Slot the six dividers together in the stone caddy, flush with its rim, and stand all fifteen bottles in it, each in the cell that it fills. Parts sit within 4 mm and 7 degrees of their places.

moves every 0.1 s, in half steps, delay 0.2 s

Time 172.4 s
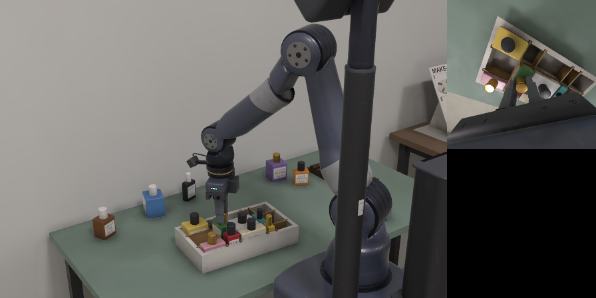C523 R495703602501600500527500596023e543583570

R503510500
R503510500
R503508500
R503506500
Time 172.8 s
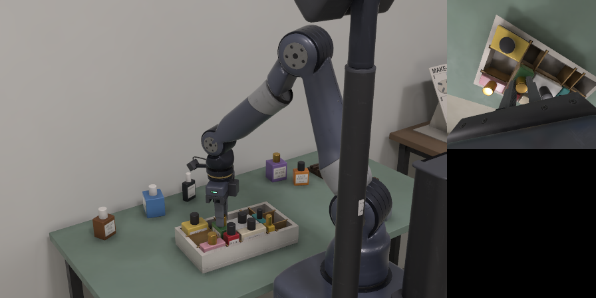C523 R495706602501600500527500596023e542584571

R501504499
hold
hold
R501498501
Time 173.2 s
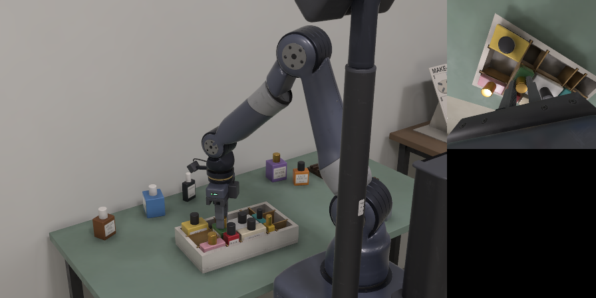C523 R496706602501600500527500596023e542584571

hold
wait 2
R501500499500500500510
R501500499500500500507
hold
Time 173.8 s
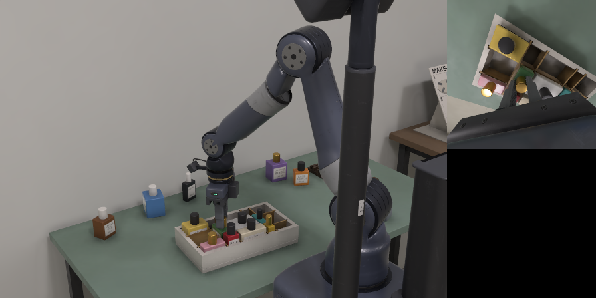C523 R495706602501600500527500596023e542584571

hold
hold
R503490500
R501478501
R499466507
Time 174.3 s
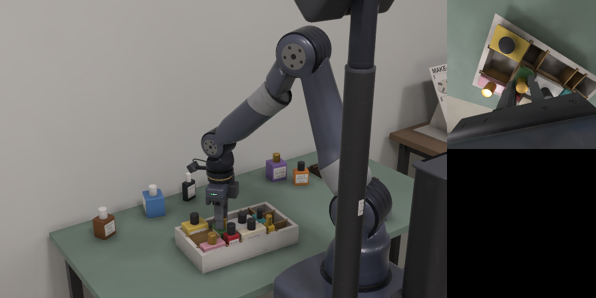C523 R495706602501600500527500596030e542584571

R497460516501502501500
R484462542502508504500
R472470574502512507500
R464480599502516507500
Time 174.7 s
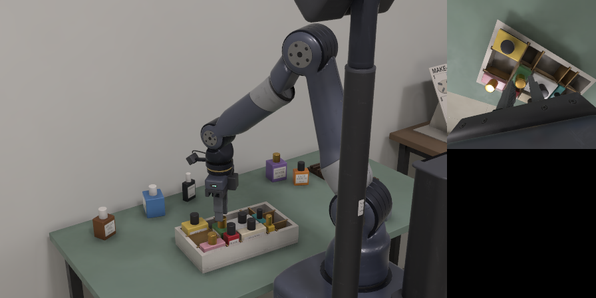C523 R494699605500600501529499596030e545582570

R461484610503518508500
R459490616505520510500
R458494617505520510500
R456498619505520510500
